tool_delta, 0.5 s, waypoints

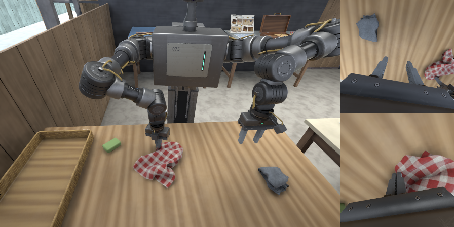R -42 670 598, 3 100 -1, 95 -4 -32, 2. L 314 471 456, 0 100 0, -100 0 -9, 50. Base. Camera 683, 2 61 79, 100 -3 0

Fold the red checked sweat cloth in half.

R494504480500500510498 L501500500500500500500 B500500500
